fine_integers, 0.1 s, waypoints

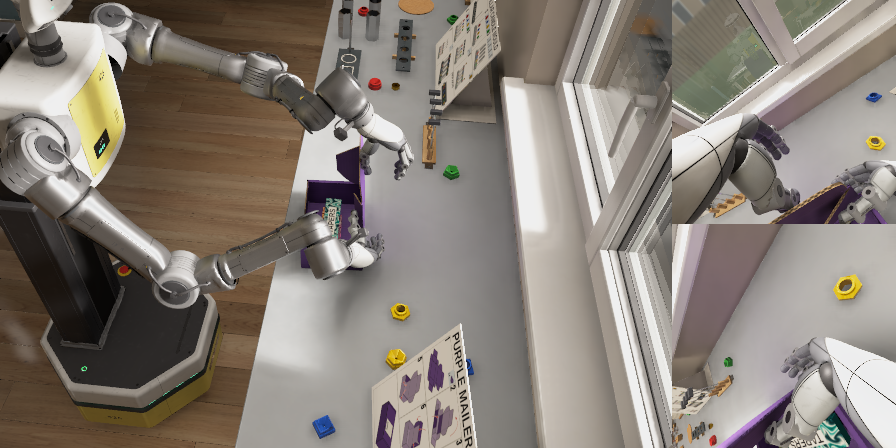R 759 -75 901, 0 99 -12, 59 -10 -80, 77, tips 11 4 134, 25 97 135, 7 98 135, -12 98 131. L 787 -40 1056, -2 0 -100, -100 -7 2, 51, tips 13 -17 134, 25 -85 135, 7 -85 135, -11 -85 131. Base. Camera 768 -1112 2056, -5 67 -74, 99 10 2
75947,-7484,90060,-16303,-5334,-4647,7720,1095,423,13445,2483,9725,13537,666,9801,13488,-1204,9815,13070,78651,-3961,105593,22867,-21301,-255,5125,1313,-1737,13396,2460,-8476,13523,662,-8489,13507,-1122,-8547,13123,0,0,0

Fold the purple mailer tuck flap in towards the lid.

75930,-7477,90163,-16312,-5304,-4638,6617,1095,1373,13444,2482,9163,13536,666,9448,13488,-1219,9764,13105,75367,-4109,105535,22809,-21281,-341,5152,1267,-1654,13395,2457,-8480,13520,667,-8541,13499,-1125,-8509,13121,-40,-5,-2
